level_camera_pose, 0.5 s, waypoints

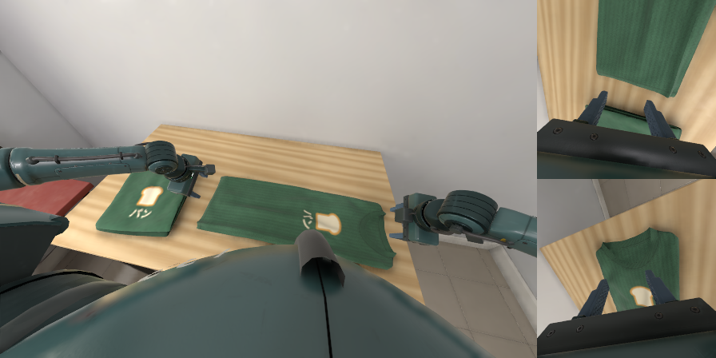R 363 472 233, 8 93 36, -24 37 -90, 64. L -231 476 372, 6 94 35, -23 35 -91, 64. Base. Head 12 50. Camera 623, 0 77 64, 100 0 0
R591618308508593536476537410064 L442619343506594535477535409064 B500500500 E500500

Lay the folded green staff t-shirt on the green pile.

R568622308508595529429525435064 L473623353508598516429516431064 E499499
